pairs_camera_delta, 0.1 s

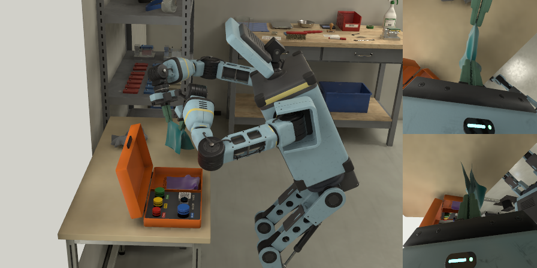R -142 -64 2285, 23 97 1, 83 -20 52, 2. L -82 -30 2212, -30 64 70, 83 -19 52, 2. Base. Camera 1052, 3 -91 -41

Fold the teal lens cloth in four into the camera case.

R: position x=+8 y=-5 z=-22 rotation rx=-0.6 ry=+5.9 rz=+3.8 grip=-1 | L: position x=-3 y=-1 z=-30 rotation rx=-1.1 ry=+5.7 rz=+3.2 grip=-2 | base forward=+0 left=+0 turn_left=+0.0
